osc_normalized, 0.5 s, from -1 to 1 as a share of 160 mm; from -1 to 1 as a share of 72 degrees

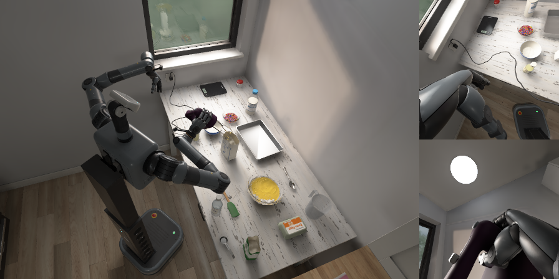R 540 -61 475, 94 33 13, 11 -61 78, 35, tips 14 13 124, 25 65 124, 6 64 125, -16 83 121. L 517 315 430, -47 -34 -81, -76 -31 57, 96, tips 17 13 122, 29 -105 124, 6 -107 125, -18 -107 121. Base. Camera -310 -707 1552, 52 35 -78, 62 -78 6

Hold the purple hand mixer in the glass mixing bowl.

[0.072, -0.180, 0.676, 0.264, -0.039, 0.084, 0.74, 0.007, -0.001, 0.001, -0.001, 0.006, 0.006, 0.000, 0.007, 0.009, 0.001, -0.014, -0.001, 0.000, 0.000, 0.000, 0.000, 0.000, 0.000, -1.00, 0.000, 0.000, 0.000, 0.000, 0.000, 0.000, 0.000, 0.000, 0.000, 0.000, 0.000, 0.000, 0.000, 0.000, 0.000]
